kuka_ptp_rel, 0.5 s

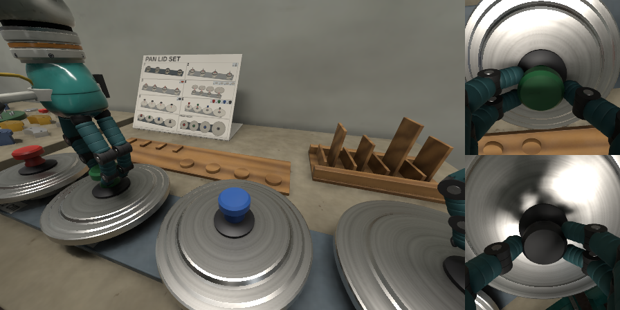R joints 121 63 -118 131 92 -54 -144, 345 -168 88, 0 0 -100, -67 -75 0, 32, tips 0 -25 145, 12 24 146, -12 25 146. L joints 66 89 -61 134 -95 78 145, 335 294 86, 1 1 -100, 13 99 1, 32, tips 0 25 145, 12 -24 146, -12 -24 146. Torso joints 465. Base. Head 19 29. Camera 193 30 232, 83 29 -49, 33 -94 0

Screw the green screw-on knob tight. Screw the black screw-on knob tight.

R: PTP_REL {A1 0.40, A2 -0.49, A3 -0.78, A4 -0.19, A5 0.02, A6 0.33, A7 57.81}
R: GRIP(16.5)
R: SET_middle({middle_x 0.0, middle_y -1.1, middle_z 0.6})
L: PTP_REL {A1 0.96, A2 -0.33, A3 -1.22, A4 -0.04, A5 -0.23, A6 -0.20, A7 -57.33}
L: GRIP(16.7)
L: SET_index({index_x 0.0, index_y 1.1, index_z 0.3})
